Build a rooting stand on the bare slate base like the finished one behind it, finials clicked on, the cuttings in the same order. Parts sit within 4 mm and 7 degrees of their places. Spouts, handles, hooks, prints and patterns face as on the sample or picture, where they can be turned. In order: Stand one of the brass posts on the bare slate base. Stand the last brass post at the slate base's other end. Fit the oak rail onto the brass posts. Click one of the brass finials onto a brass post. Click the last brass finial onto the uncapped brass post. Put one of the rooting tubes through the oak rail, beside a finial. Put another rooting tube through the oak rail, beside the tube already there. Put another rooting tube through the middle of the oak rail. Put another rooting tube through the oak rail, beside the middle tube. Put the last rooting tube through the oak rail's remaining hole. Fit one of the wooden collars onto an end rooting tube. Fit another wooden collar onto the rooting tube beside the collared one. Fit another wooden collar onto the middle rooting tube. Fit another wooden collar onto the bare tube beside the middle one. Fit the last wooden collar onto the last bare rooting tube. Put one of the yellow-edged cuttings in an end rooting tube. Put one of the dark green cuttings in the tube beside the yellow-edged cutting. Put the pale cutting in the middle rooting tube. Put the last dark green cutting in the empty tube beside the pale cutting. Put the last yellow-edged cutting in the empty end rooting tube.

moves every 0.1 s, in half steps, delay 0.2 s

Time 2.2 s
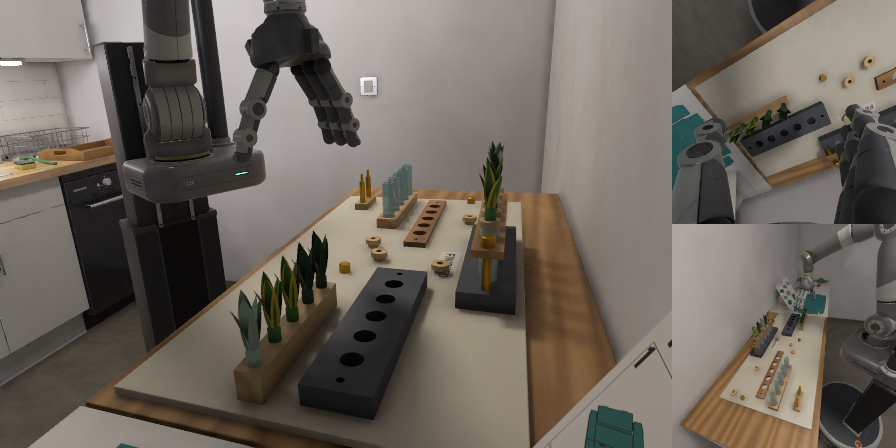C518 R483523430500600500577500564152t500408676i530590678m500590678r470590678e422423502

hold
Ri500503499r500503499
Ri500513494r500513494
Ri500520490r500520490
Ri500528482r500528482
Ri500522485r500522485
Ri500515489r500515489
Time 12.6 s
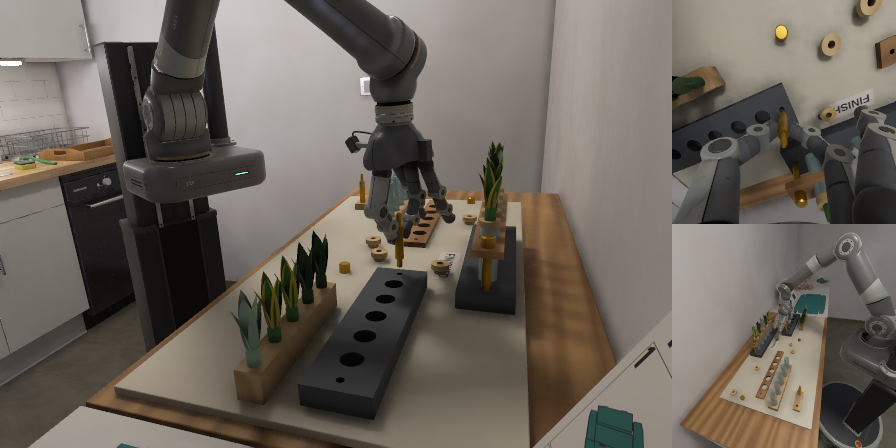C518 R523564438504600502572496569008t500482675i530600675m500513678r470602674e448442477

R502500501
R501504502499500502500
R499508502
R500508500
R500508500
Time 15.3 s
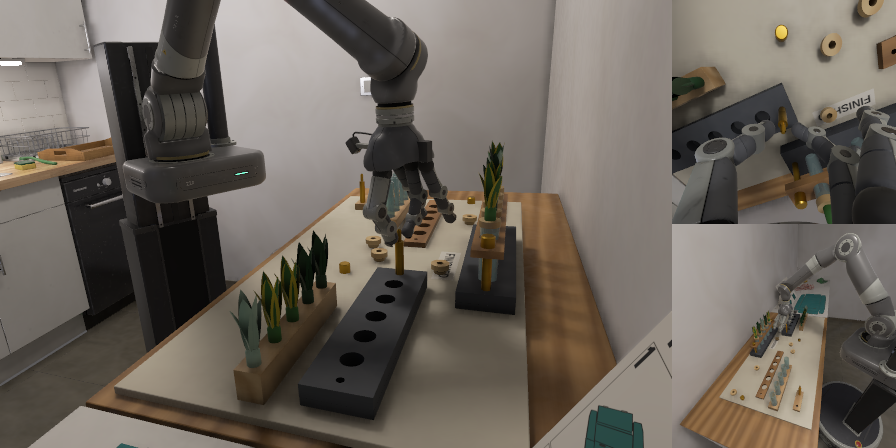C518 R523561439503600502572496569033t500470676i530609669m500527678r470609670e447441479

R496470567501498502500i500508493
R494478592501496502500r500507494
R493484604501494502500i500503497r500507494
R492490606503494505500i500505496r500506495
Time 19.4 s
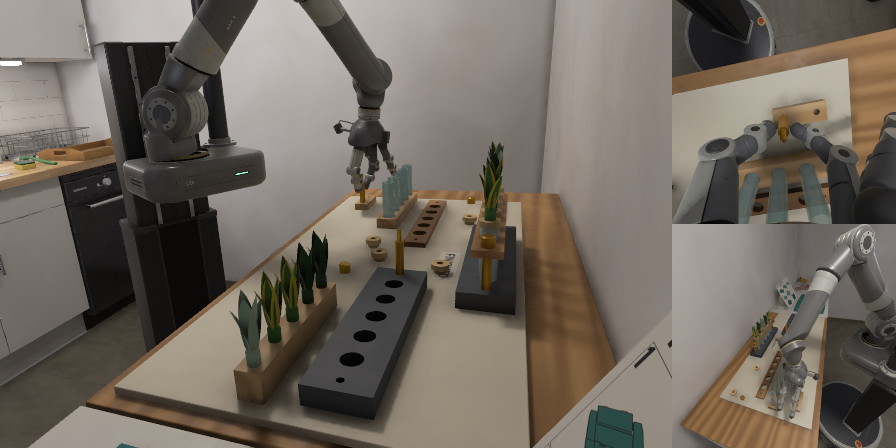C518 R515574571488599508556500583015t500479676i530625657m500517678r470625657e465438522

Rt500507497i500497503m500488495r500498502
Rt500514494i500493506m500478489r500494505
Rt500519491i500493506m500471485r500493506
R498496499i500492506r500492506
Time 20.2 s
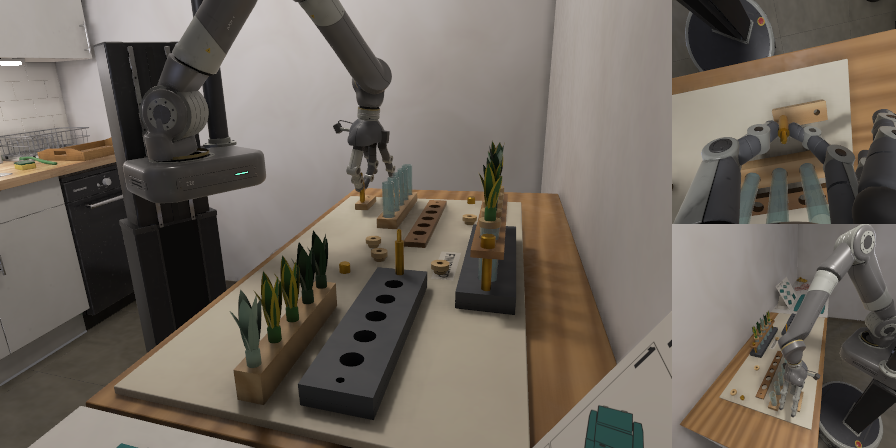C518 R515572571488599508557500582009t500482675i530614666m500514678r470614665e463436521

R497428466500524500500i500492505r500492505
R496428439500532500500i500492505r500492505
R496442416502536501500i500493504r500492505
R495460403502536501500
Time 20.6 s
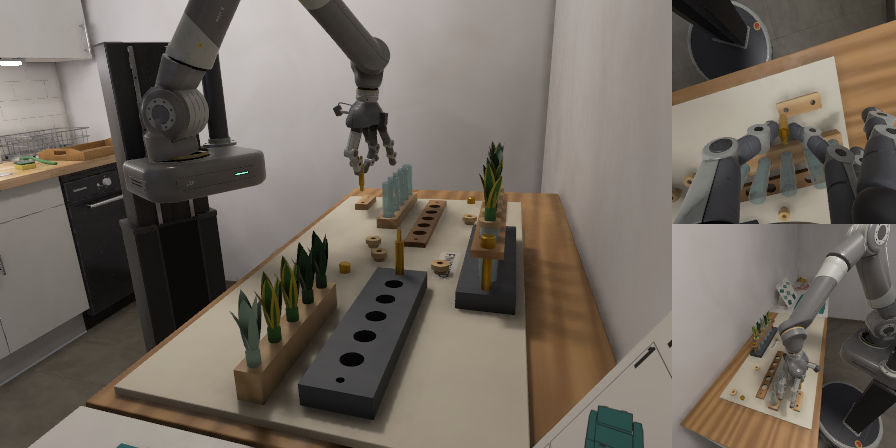C518 R514557565490599509568500573008t500482675i530605672m500514678r470605671e449429520

R495474397500536500500
R493484395499536502500i500498501r500499500
R494492393499536502500
R494498391500536500500
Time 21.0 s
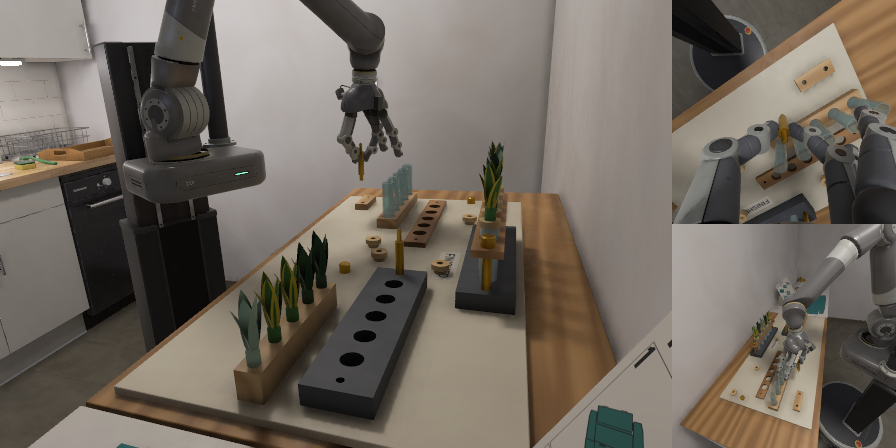C518 R513549544494599513586498551008t500482675i530599675m500514678r470599675e437424517

R494500393498536499500i500498500r500498500
R492500392498536499500
R492500392500536500500i500498500r500497501
R492500392500536500500i500498501
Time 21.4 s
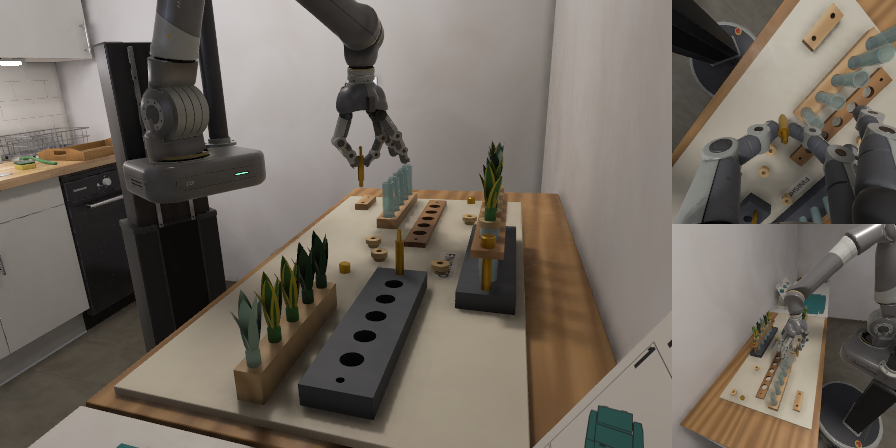C518 R512548522498599514596498528008t500482675i530598675m500514678r470598675e433423515

R492500392498536499500
R491500394498536499500
R491500394500536500500
R492500392500536500500
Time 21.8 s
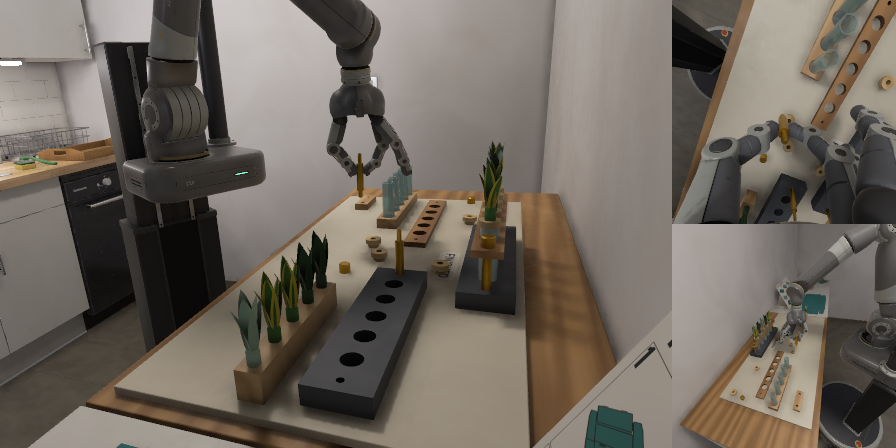C518 R510548495503599514600498496008t500482675i530595676m500514678r470595676e431423509

R491500394498536499500
R491500394498536499500
R489500394498536499500
R489500394498536499500
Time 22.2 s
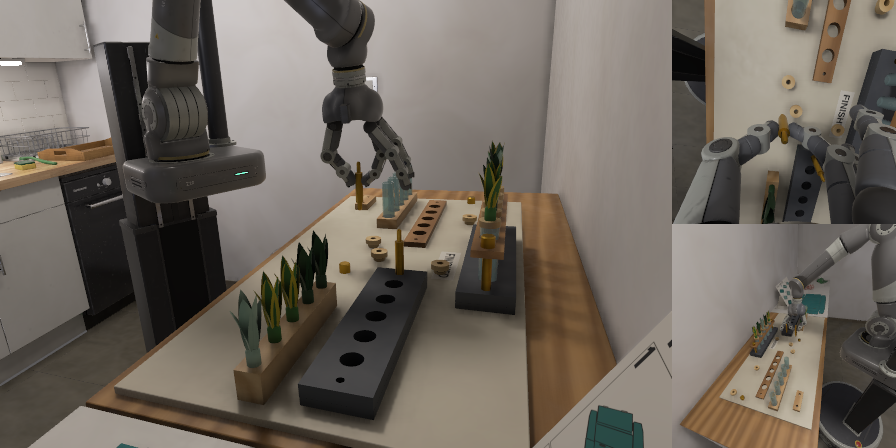C518 R508549471507599513595498468008t500482675i530594676m500514678r470595676e432425502

R489500394498536499500
R489500394498536499500
R489500394498538499500
R489500395498538499500
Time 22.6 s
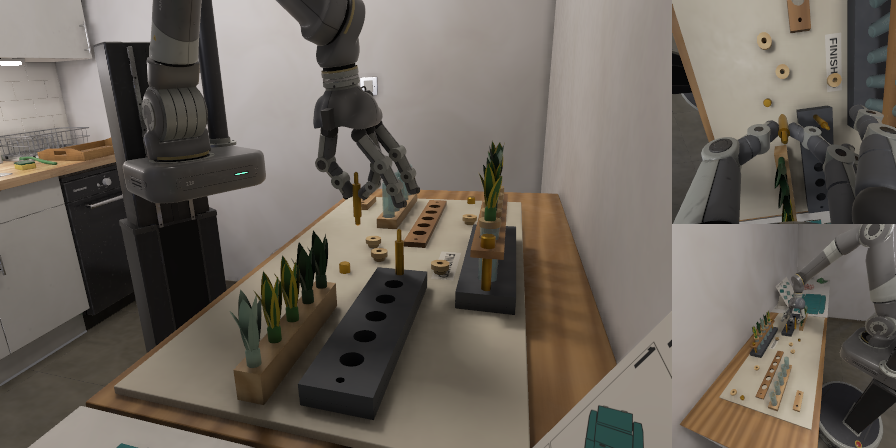C518 R505549447510599510582498443008t500482675i530594676m500514678r470595676e435429493

R487500395498536499500
R487500393498536499500
R489500394498536499500
R487500395498536499500
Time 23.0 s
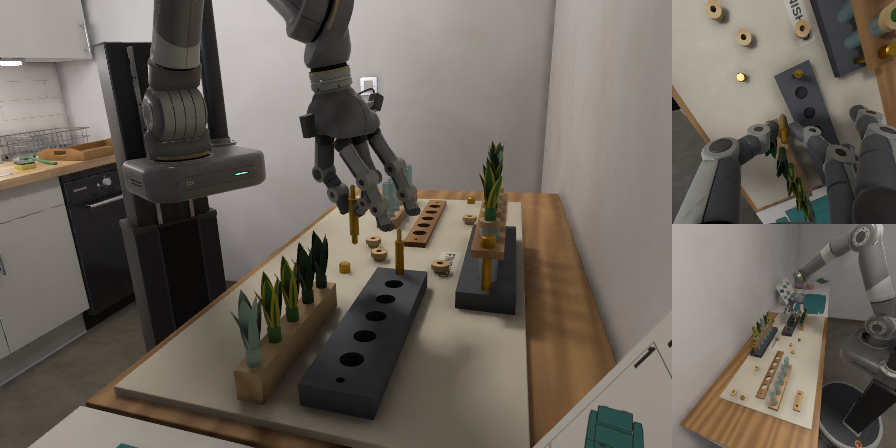C518 R503549426512599507565497424008t500482675i530594676m500514678r470595676e437432486

R487502395498536499500
R487502395498536499500
R487506393498536499500
R487510395499536498500
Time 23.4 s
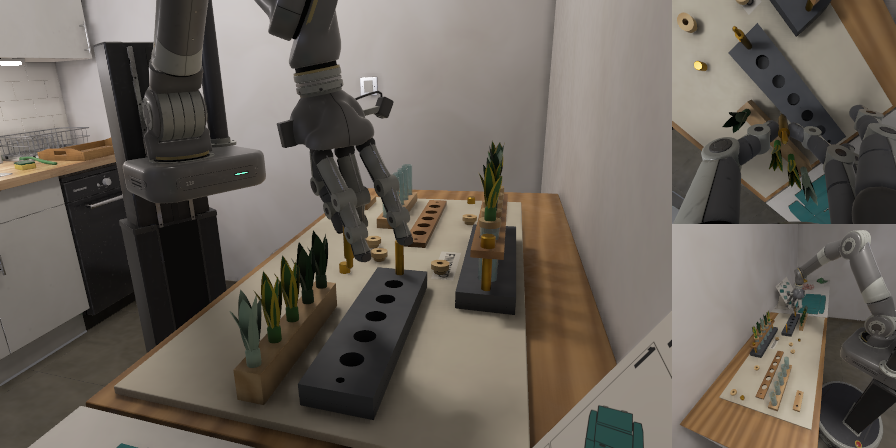C518 R499549399514599503538497407008t500482675i530594676m500514678r470595676e442443472

R488518399499536498500
R487528403498534499500
R490538423496530499500
R494544447496526499500
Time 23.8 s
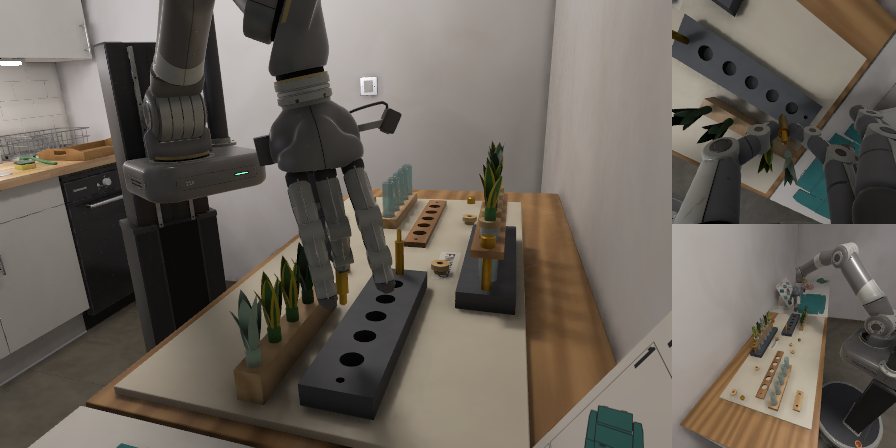C518 R496552376514599499510498401008t500482675i530594676m500514678r470595676e446456459

R497536472498518499500
R501528490498510499500
R501520498
R499512502
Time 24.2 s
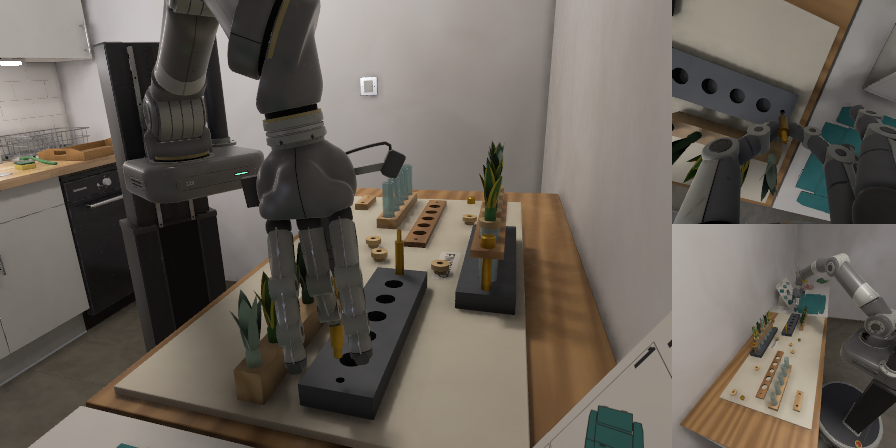C518 R495561365514599496493497400008t500482675i530594676m500514678r470595676e448463454

hold
hold
hold
R499502502
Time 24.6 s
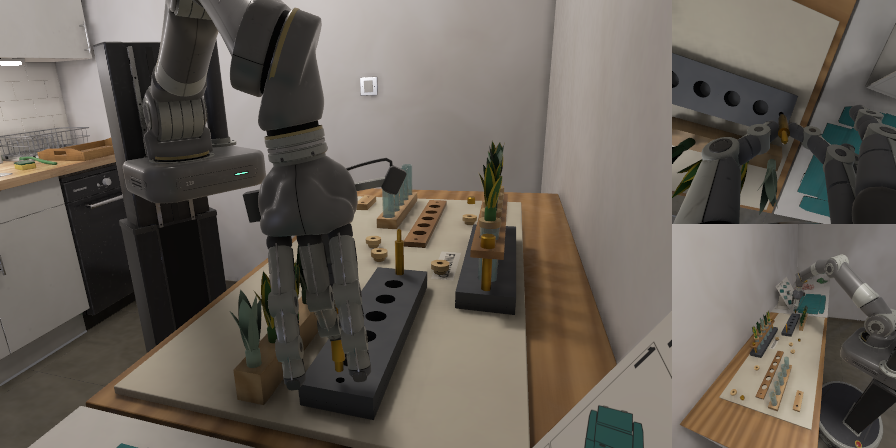C518 R495564365514599495492496400008t500482675i530594676m500514678r470595676e448463454

R501504504
R501506504
R501508502499500502500
R500510500
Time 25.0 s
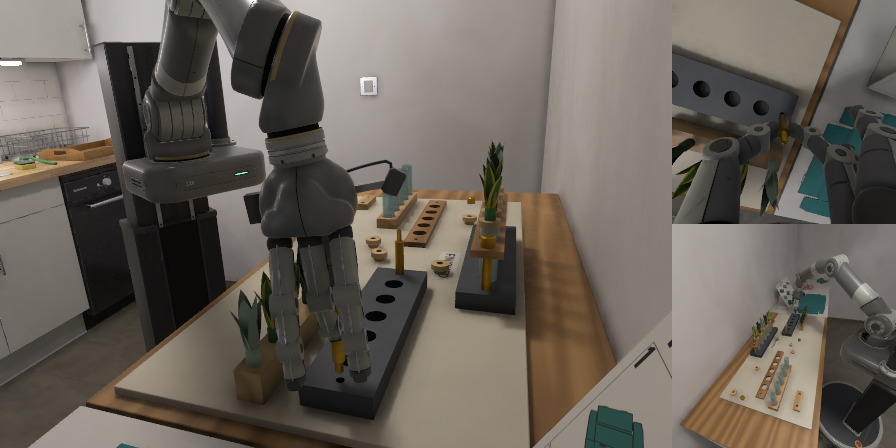C518 R495565366514599495492496400008t500482675i530594676m500514678r470595676e448463455

R500510500
R498510499
R500510500
R500510500
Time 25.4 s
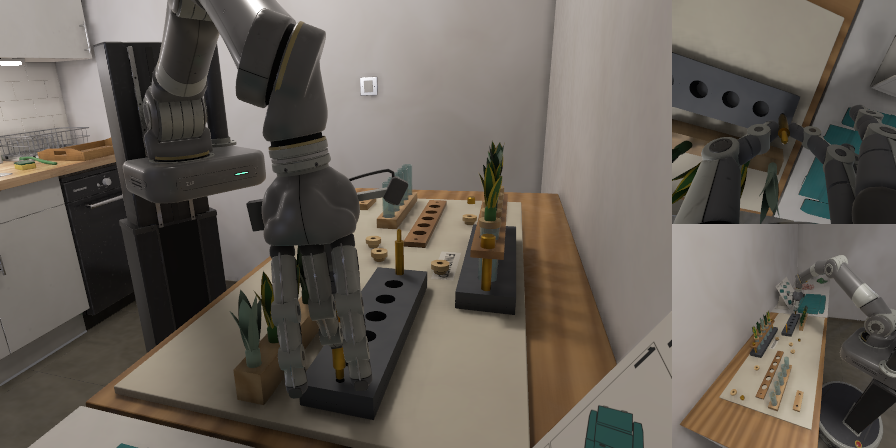C518 R495567366513599495492496400008t500482675i530594676m500514678r470595676e449464454

R500510500
R499508502
R499510502
R500510500
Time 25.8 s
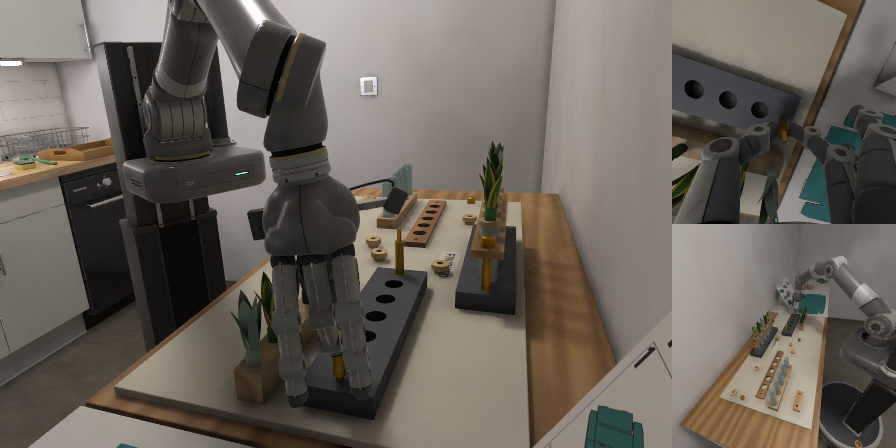C518 R495569366513599495492496400008t500482675i530594676m500514678r470595676e449465454

R500510500
R500508500
hold
R500498500
